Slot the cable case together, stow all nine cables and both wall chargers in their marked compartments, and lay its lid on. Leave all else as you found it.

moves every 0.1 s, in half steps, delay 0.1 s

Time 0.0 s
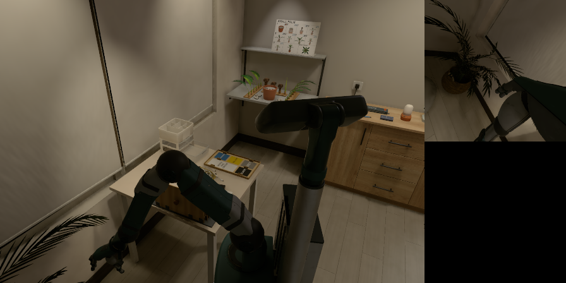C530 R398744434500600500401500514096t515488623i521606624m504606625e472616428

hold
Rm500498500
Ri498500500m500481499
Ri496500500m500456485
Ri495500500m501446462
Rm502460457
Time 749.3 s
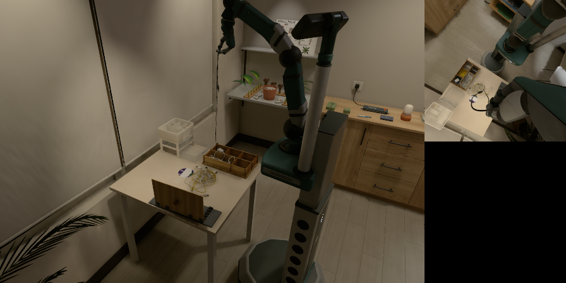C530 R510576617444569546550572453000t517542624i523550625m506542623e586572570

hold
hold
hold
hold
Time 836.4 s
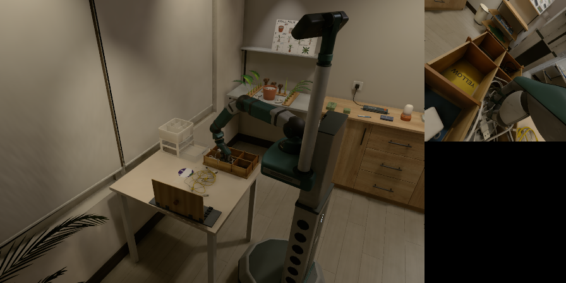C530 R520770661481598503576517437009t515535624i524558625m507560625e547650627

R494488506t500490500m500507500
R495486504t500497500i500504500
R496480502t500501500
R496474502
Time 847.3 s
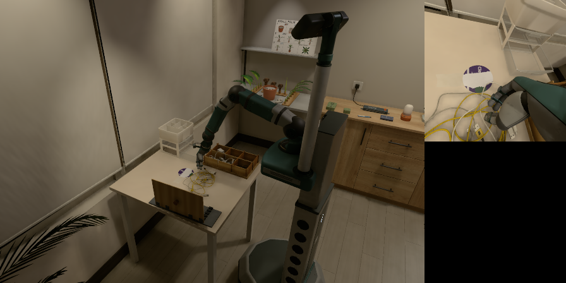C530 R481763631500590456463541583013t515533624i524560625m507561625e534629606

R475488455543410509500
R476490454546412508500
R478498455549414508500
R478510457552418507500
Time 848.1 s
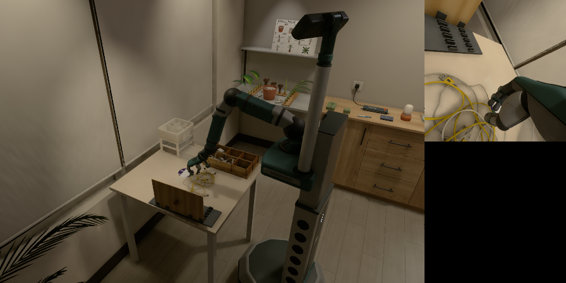C530 R474768620506598521401504514014t516532624i524561625m507561625e527632596

hold
hold
R501510503496508502500
R501522505493514505500
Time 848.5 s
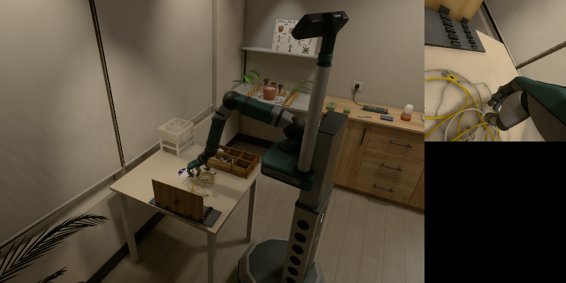C530 R473769620506598521401503514014t516532624i524561625m507561625e527633596

R503528506491514504500
R501526505494510503500
R501522505496506502500
R502518504
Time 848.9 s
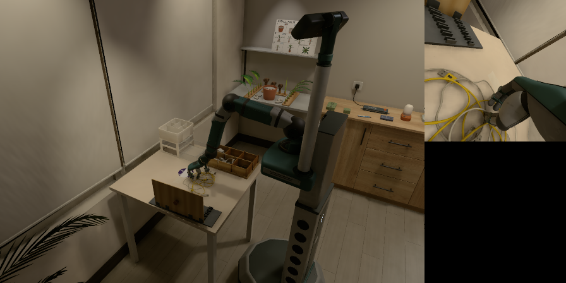C530 R474774621505599516403502522014t516532624i524561625m507561625e526638597

R501510503
R500504500500500500500
Rt499500501
hold
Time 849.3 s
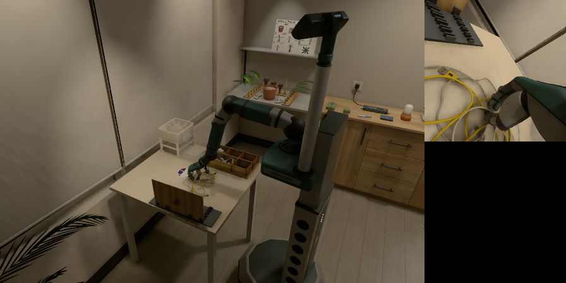C530 R474776621505599515403501523014t515532624i524560625m507561625e526640598

Rt499504500i500496500m500496500
R502504501t500506500
Ri500495500m500496500
Rt501506500i499495500m500496501
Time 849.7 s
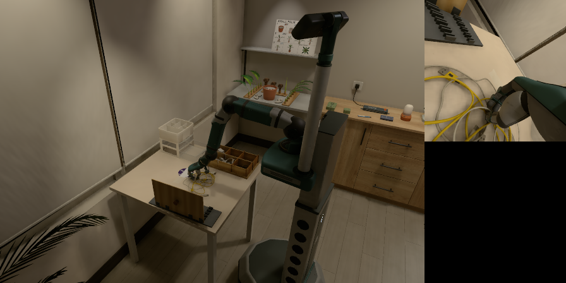C530 R474776621505599515403501523008t515535625i524558625m507558625e526640598

Rt500506500i499494500m500496501
Rt500507499i499493499m500495500
Rt501508499i500493499m500494499
Rt501507499i500493498m500493499
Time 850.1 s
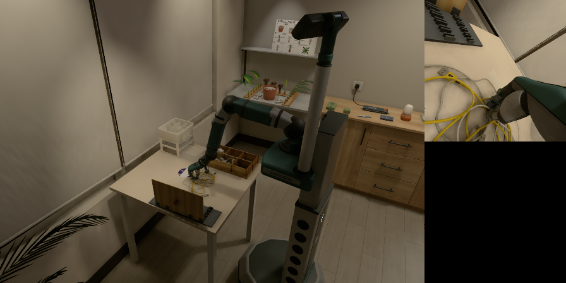C530 R473776621505599515403501524000t514539625i524554626m507553626e526640598

R503504499t501503499i499496499m499495499
Rt501511496i498495498m499494497
Rt502518493i497492497m498491495
Rt503524491i497490496m498489494
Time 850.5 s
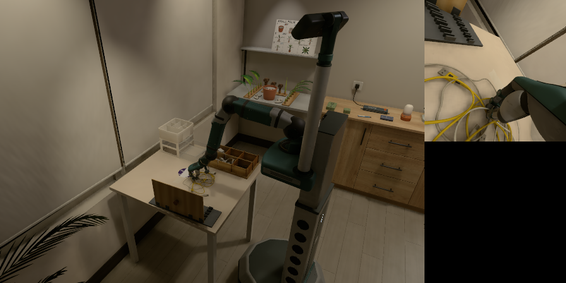C530 R474776621505599515403501523000t514539625i524550625m507552626e526640598

hold
hold
hold
hold
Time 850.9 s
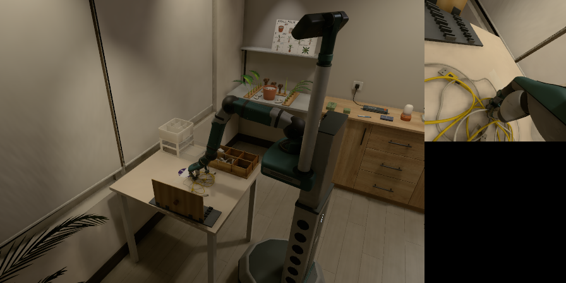C530 R474776621505599515403501523000t513541625i524549625m505552626e526640598

hold
hold
hold
R500496500
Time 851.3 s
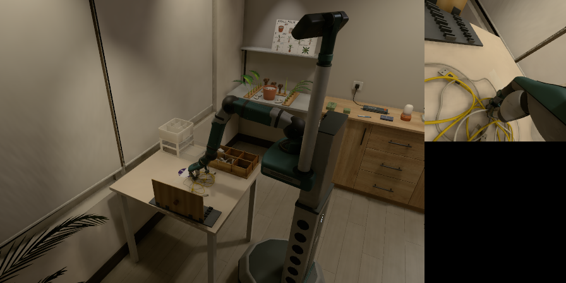C530 R474776621505599515403501524000t513542625i524549625m505551626e526640598

R500490500
R500482500
R500474500
R500466500
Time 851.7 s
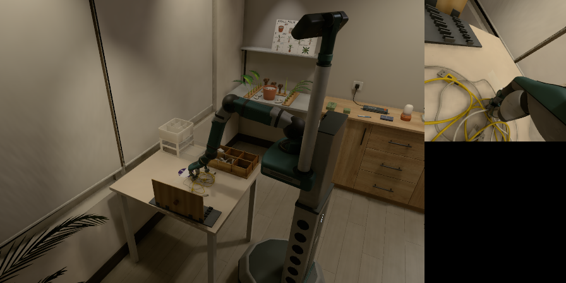C530 R474774621505599515403501523000t514543625i524548625m505551626e526638598

R502466501t503519492
R500476500
hold
hold
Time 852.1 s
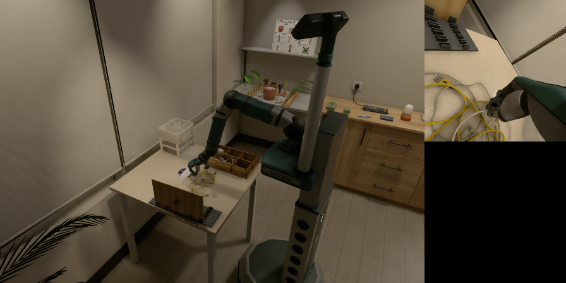C530 R474768621505599515403501523000t514543624i524548625m505551626e527632597

hold
hold
hold
hold
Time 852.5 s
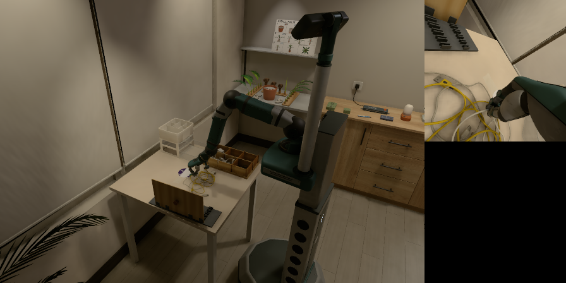C530 R474768621505599515403501523000t514543624i524548625m505551626e527632597

hold
hold
R502468504495498488500
R503436506493496475500
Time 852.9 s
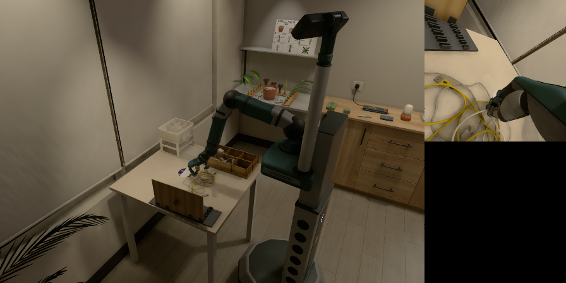C530 R474766621508599514403504523000t514543624i524548625m505551626e528630597

R505418507492494470500
R505418507492492470500
R505418507493492473500
R505416507493490475500
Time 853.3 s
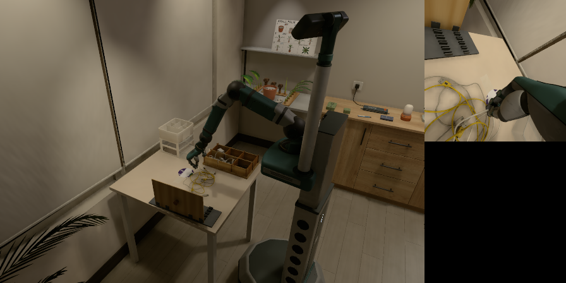C530 R476752622524597510404522518000t515544624i524548625m505551626e532620596

R505412507494488478500
R508410507495488481500
R508408507496488484500
R508408507497486485500
